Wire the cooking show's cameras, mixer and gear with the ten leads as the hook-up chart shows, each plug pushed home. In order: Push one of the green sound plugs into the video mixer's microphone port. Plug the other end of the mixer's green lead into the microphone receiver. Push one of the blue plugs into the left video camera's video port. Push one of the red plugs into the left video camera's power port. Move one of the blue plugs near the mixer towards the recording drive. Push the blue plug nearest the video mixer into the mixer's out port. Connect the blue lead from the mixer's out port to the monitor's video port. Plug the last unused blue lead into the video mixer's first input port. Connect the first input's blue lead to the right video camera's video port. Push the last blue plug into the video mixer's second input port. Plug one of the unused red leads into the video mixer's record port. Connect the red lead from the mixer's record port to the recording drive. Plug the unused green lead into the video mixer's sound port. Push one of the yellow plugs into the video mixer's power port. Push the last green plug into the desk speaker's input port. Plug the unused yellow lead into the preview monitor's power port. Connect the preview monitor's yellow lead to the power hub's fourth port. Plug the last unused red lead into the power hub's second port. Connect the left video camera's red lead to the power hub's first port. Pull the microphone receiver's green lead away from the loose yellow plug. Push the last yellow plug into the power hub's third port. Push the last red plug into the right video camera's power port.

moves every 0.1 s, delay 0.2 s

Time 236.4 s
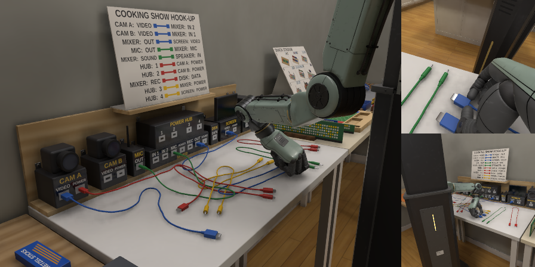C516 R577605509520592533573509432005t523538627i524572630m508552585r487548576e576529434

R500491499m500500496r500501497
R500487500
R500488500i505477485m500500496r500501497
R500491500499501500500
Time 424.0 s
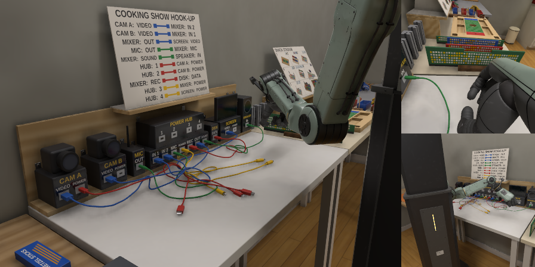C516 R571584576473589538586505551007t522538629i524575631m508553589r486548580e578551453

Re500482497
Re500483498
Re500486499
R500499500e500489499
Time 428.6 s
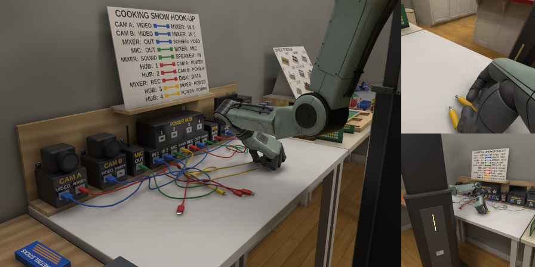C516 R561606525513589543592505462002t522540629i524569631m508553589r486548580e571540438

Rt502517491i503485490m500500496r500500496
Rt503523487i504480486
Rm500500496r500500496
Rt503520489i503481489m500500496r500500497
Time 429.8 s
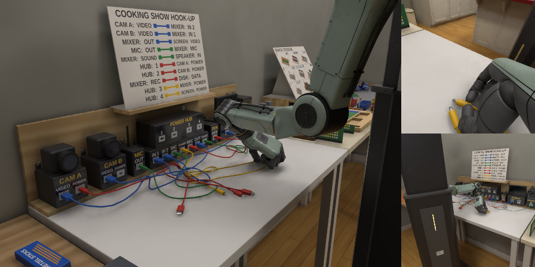C516 R561605525513589543592505462000t522542629i525566631m508553577r486550569e571540438

R500489500t502511495i502490494r500502499
R501488500
R501492500
hold
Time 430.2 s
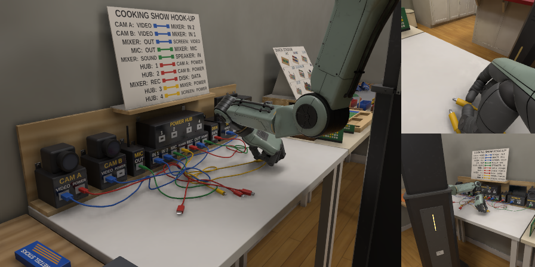C516 R561602525513589543592505462000t522542629i525567631m508554576r486552567e571540438

hold
hold
hold
hold
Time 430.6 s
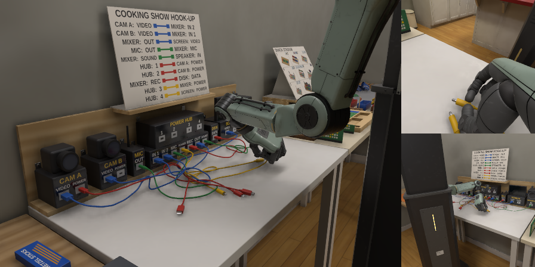C516 R561601525513589543592505462000t523542629i526567631m508554576r486552567e571540437

R504498505500499500500
R509496512500497500500
R514495521500493500500
R517494530500490500500
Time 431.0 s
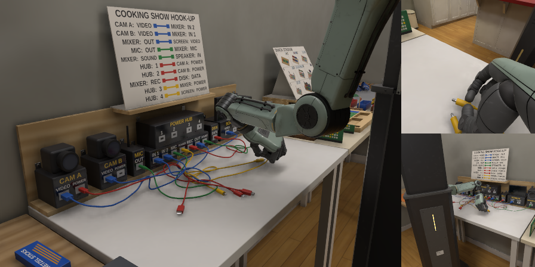C516 R562600527512589543593505463000t523542629i526567631m508554576r486552567e571540438

R519494535500489500500t502512494i501488493
R519495537501488500500t503514492i502486491
R518495537501487500500t503516491i502484490
R516494537501486500500t503519489i504482488
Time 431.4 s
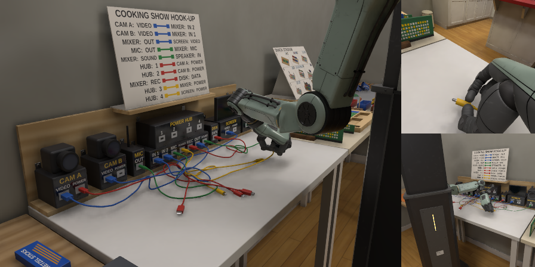C516 R570598540505590544597505478000t523542629i525567631m508554576r486552567e573540441

R510493536501483500500t504521488i505480487
R504493536501479500500t504523486i505478485
R500493535500477500500
R497493535500476500500i505479484
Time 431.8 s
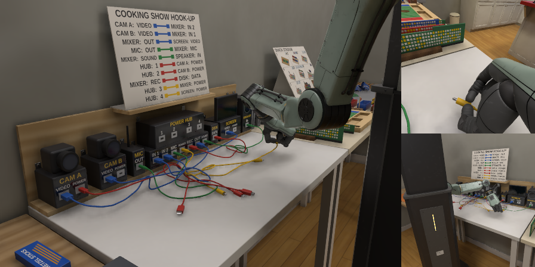C516 R575595557494590544600506502000t523542629i525566631m508554576r486552567e575539445

R495492535501476500500
R493493534500476500500
R485497531499477499500
R476500530499479499500
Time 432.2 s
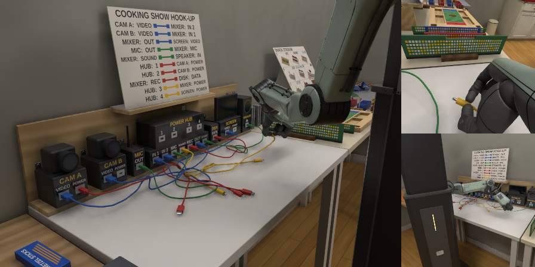C516 R573593572479590538593506537000t523542629i525566631m508554576r486552567e577537451

R471503528499481500500
R468503527498482500500
R469504525498484500500
R471504523499488500500
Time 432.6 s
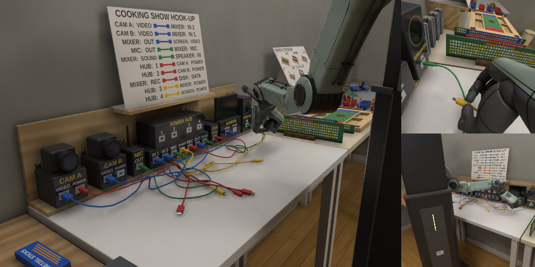C516 R562594585470591527577506564000t523542629i525566631m508554576r486552567e576533461

R476505518500493500500
R482504514
R487502508
R492500504
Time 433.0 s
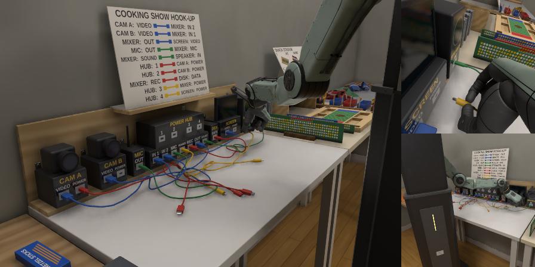C516 R551596594467592521566507575000t523542629i525566631m508554576r486552567e572525474

R497499502t504522487i505480486
Rt503518490i504483489m500501499r500500499
Rt502514492i503487491m500501498r500501498
Rt502510494i502490493
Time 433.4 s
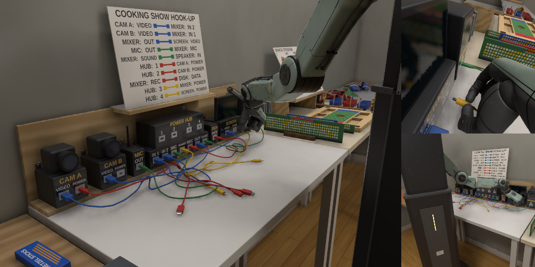C516 R548596596467592521566507575000t523542629i525566631m508554576r486552567e570522477

R500500500500499500500r499500500
R498500502500497500500m500499501r500499501
R497500503500494500500
R496499504500493499500
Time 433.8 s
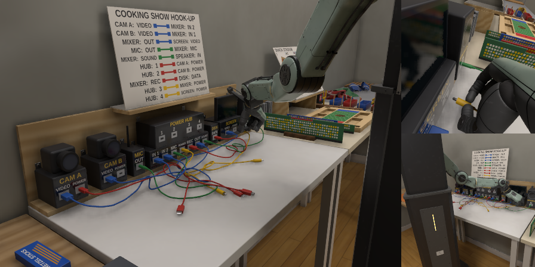C516 R548596596467592521565507575000t523542629i525566631m508555574r486552566e570522477

R497499504499494499500
R498499502499496500500
hold
hold
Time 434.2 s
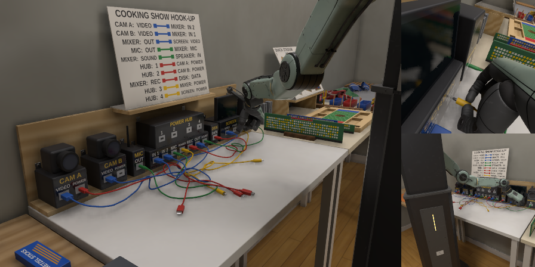C516 R546596598466592517558507581000t523542629i525566631m508554575r486552567e570520480

hold
R499500501501499499500
R498500502501498498500
R497499503
R497499503
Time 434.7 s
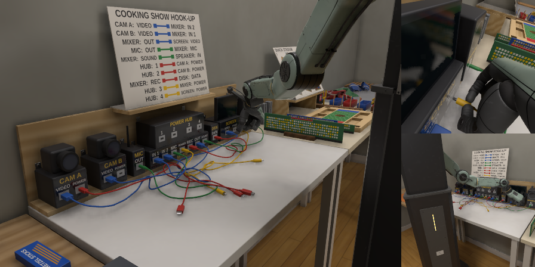C516 R546596598466592517557506582000t523542629i525566631m508554575r486552567e571520480

R497499502
R497499502t502513494i503488493m500500501
Rt502516492i503486491
R497499501t503518490i503483489
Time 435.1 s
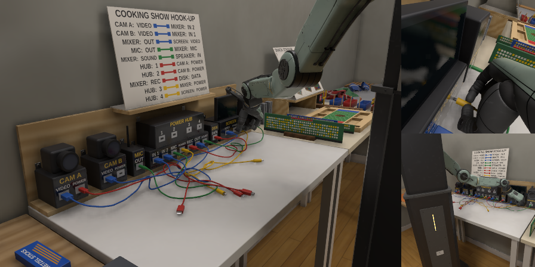C516 R545596599467593517557505582000t523542628i525566631m508554575r486552567e570519481

Rt503519489i500480486
Rt506521487i504479484
Rt506523486i505478484
hold
